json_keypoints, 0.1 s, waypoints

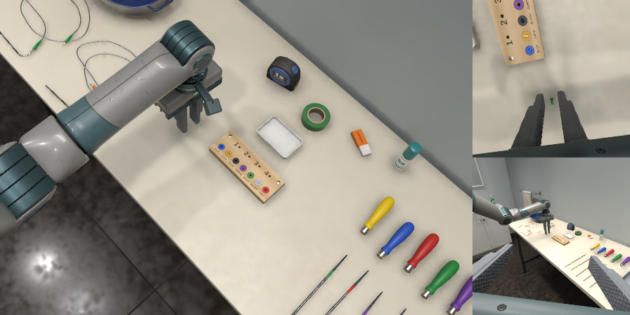R 596 -18 402, -18 95 -27, 97 13 -21, 128. L 390 814 33, -2 2 -100, -74 -67 0, 23. Camera 440 331 934, 5 41 -91, 100 2 7
{"right": {"points": [617.8, -131.6, 434.0, 524.3, -27.5, 417.5, 667.6, -8.9, 385.8]}, "left": {"points": [392.5, 812.0, 152.8, 374.1, 800.0, 32.9, 406.0, 828.7, 32.8]}}

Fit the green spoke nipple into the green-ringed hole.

{"right": {"points": [618.0, -131.5, 433.8, 524.4, -27.4, 417.3, 667.8, -8.7, 385.7]}, "left": {"points": [392.3, 811.5, 134.8, 376.6, 801.0, 14.8, 404.7, 827.0, 14.9]}}
